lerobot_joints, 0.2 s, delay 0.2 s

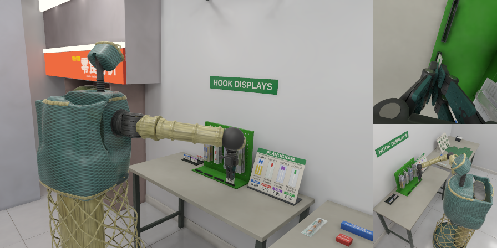R joints 81 78 80 102 83 72 -48, 636 -568 67, 1 -1 -100, 96 -30 1, 2. Torso joints 695. Base. Camera -1027 -1177 798, 85 49 -21, 50 -86 2
{"j1.pos": 80.5, "j2.pos": 78.4, "j3.pos": 80.2, "j4.pos": 102.3, "j5.pos": 83.0, "j6.pos": 71.6, "j7.pos": -47.5, "grip.pos": 2, "t1.pos": 694.5, "forward.pos": 0.0, "left.pos": 0.0, "turn_left.pos": 0.0}

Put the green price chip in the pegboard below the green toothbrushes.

{"j1.pos": 80.1, "j2.pos": 78.1, "j3.pos": 79.6, "j4.pos": 101.7, "j5.pos": 82.9, "j6.pos": 70.8, "j7.pos": -47.6, "grip.pos": 0, "t1.pos": 694.5, "forward.pos": 0.0, "left.pos": 0.0, "turn_left.pos": 0.0}
